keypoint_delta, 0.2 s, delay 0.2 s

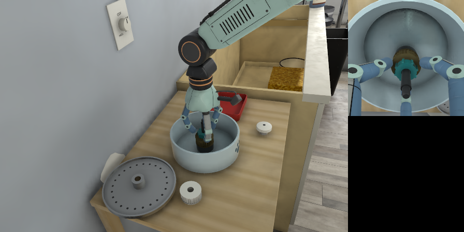R 29 459 570, -1 100 0, -79 0 -61, 50, tips 0 -33 146, 28 17 147, -28 17 147. Base. Camera 1373, -7 57 82, 99 13 0

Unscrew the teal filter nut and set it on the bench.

R499500501517500438484500559t500500500i500500500m500500499 B500500500
